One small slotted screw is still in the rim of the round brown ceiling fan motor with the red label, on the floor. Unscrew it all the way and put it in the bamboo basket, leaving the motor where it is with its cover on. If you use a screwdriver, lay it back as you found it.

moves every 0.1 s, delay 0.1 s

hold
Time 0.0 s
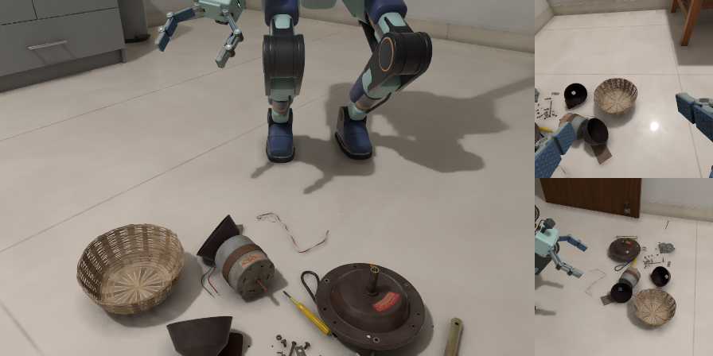C532 R458555470460561432410488542138e460450574

R500502500
R500506500e500506500
R500508500e500508500
hold
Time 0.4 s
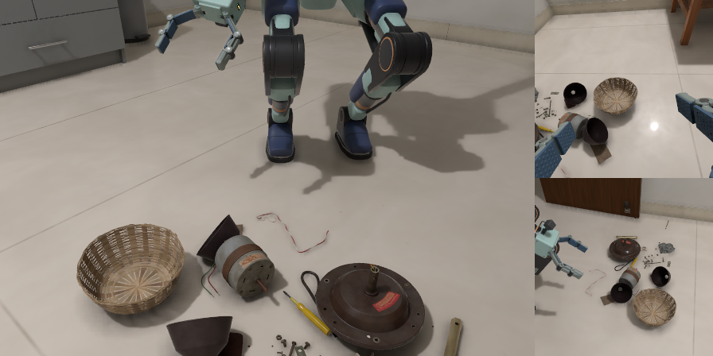C532 R458557470460561432410488542138e460451574

hold
R500500500
hold
hold
R503505494502498500497
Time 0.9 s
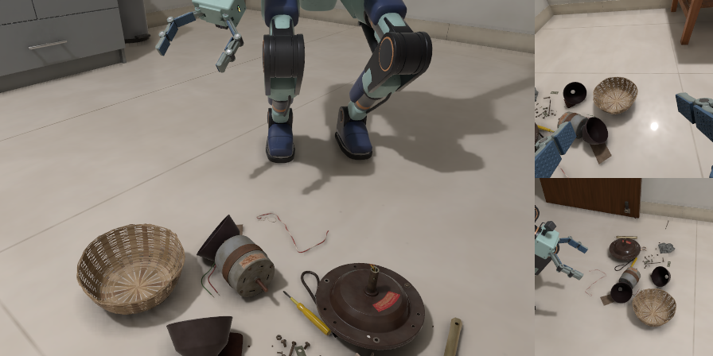C532 R458558470460561432410488542138e460452574

R506511487504496499487
R510518477507494499500
R513524468510492498485
R516529462512490498500
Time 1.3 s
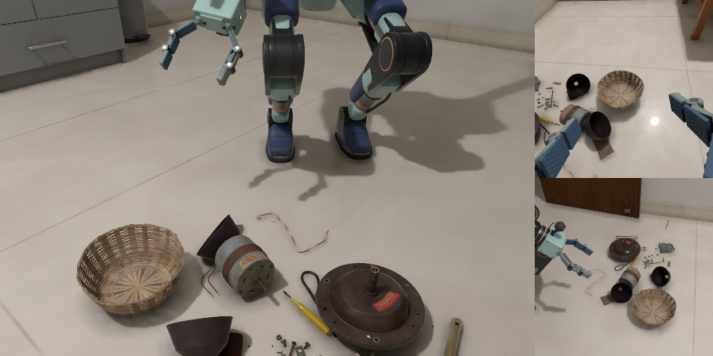C532 R461564463466567434407486535123e456453565

R517529461513490498483
R518530460513490498500
R517530461513489498484
R518531462513489498500
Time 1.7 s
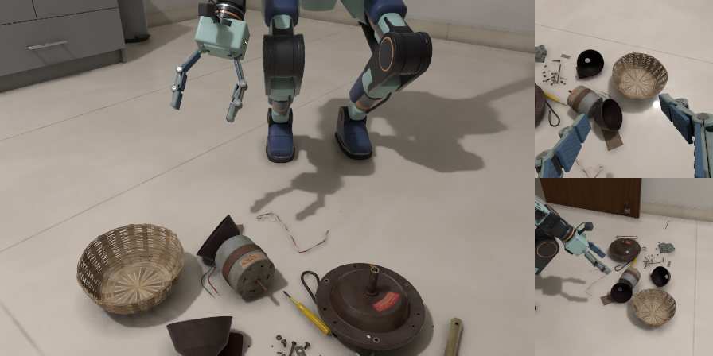C532 R469577446477579443403484517101e451453533

R519531464513490498488
R524532469512491498500
R528533475511491498491
R532536480510491498500
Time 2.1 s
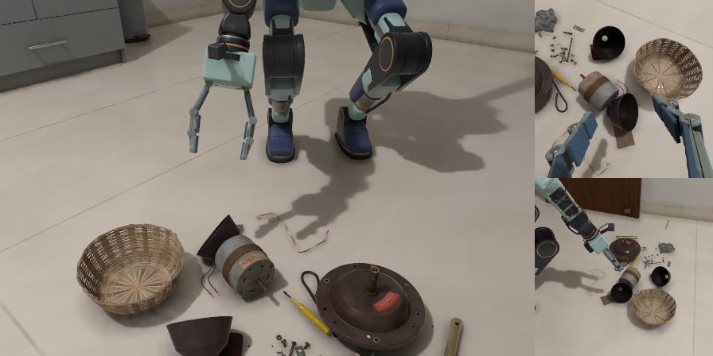C532 R478591431487589456401486500083e458453501

R534537483510492499492
R535537486510493499500
R535536486509493499493
R535537486509492498500
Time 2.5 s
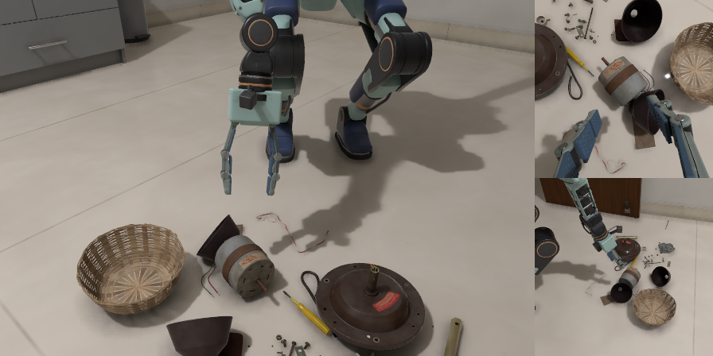C532 R493608424494595469402489486070e473459476

R535538485510492498492
R533536485509492499500
R534534485508493499492
R532533485508493499500e596537477
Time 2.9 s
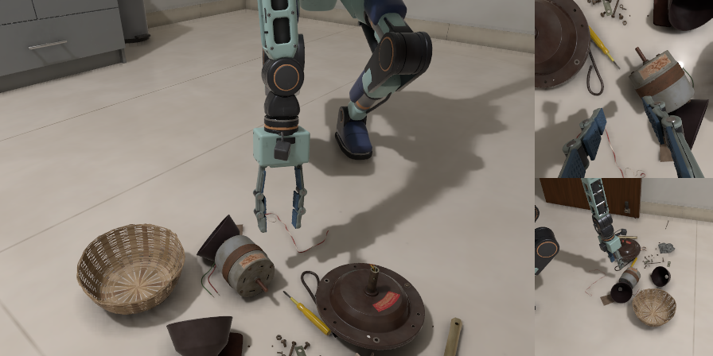C532 R508624418500598482404495473056e502469456

R532530484508493499500e583544494
R526524489506494500500
R517516493504496501500
R508509497
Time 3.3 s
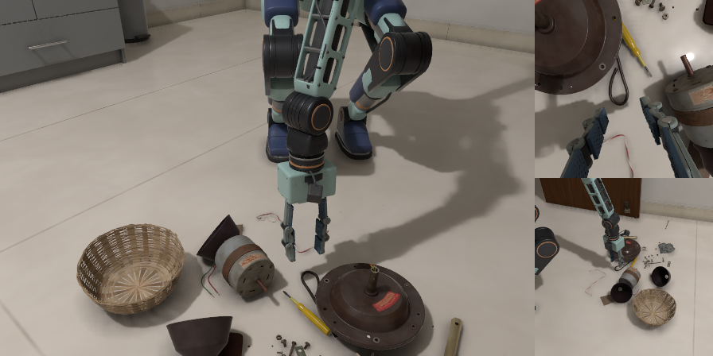C532 R520636413503600492407500464052e535486451

hold
hold
hold
R500500500
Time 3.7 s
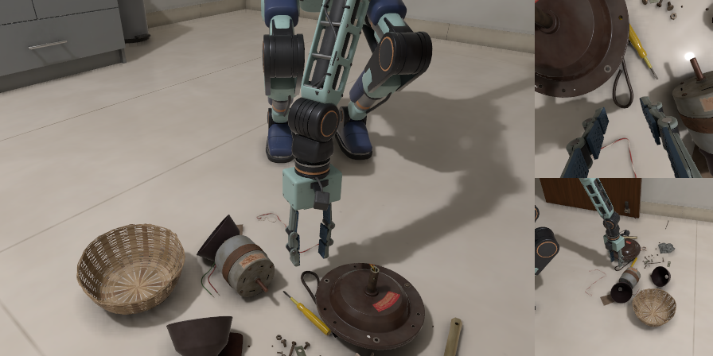C532 R521638412502600493407500463052e539490453

hold
R500505500e499505501
R500512500e499513501
R500518501e499518500
R500517500e499517499
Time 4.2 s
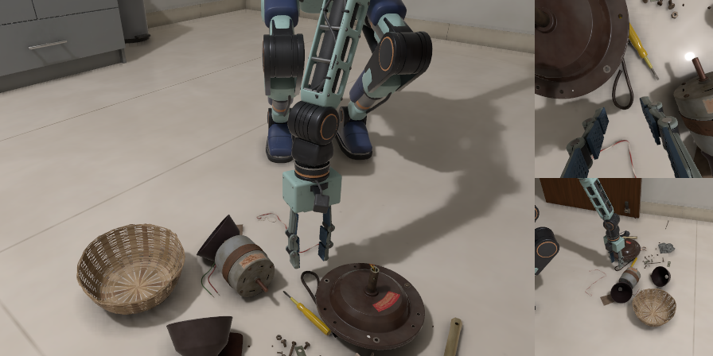C532 R521640412502600493407500463052e539493453

R500511500e500511499
R500503499e500504499
Re500501499
hold
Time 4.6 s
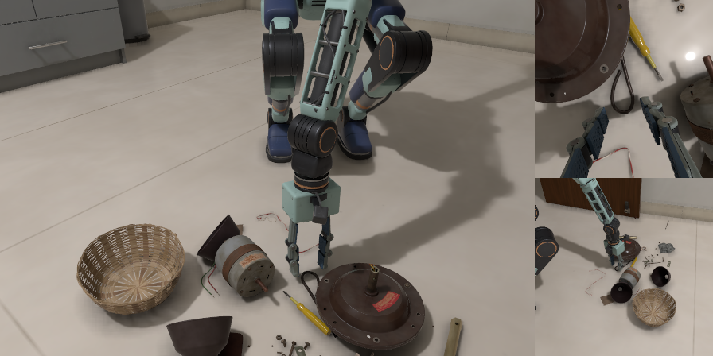C532 R521645412502600493407500463052e539497453

R500501501
hold
R500502499501500500500
R501504497
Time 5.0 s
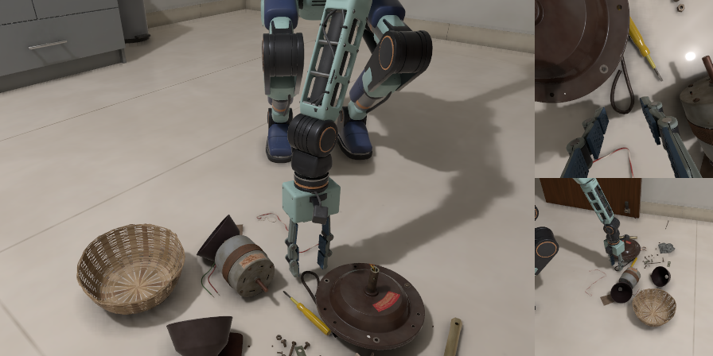C532 R521645412502600493407500463052e539497453

R502507495502499500500
R503509494503499501500
R504511496502499501500
R503511498e494517510
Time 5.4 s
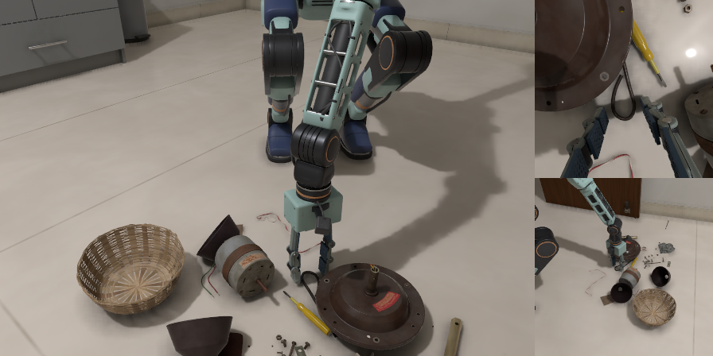C532 R522648410502600497407500462052e540504456

R501509499500500500500e488512507
R500507500500500500497e485506504
R500507499e487506504
Re491505504
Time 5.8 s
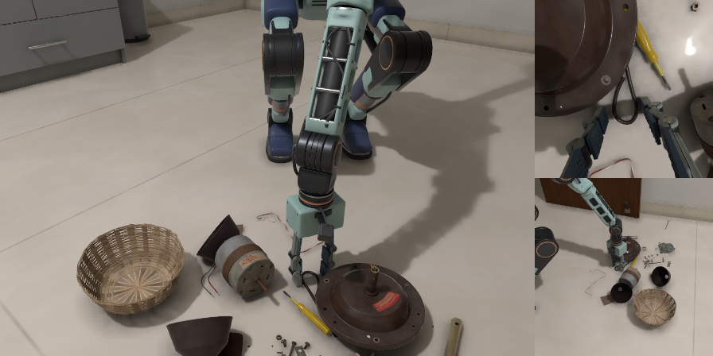C532 R523650410501600499407500462051e537508459

hold
hold
hold
R500507499498500499496
R500507499498500500509
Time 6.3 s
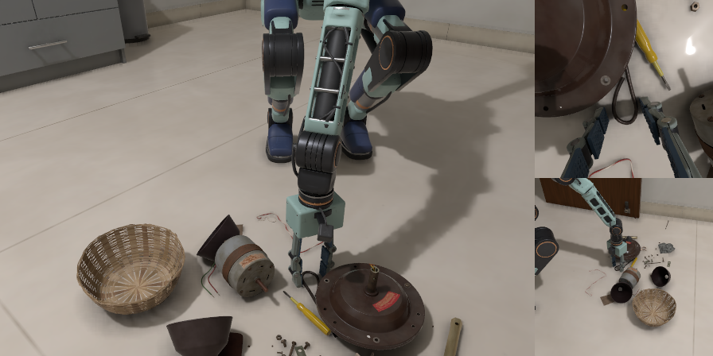C532 R523650410501600499407501462050e535508459

hold
hold
R501505500499499499490
R502503500499499499490
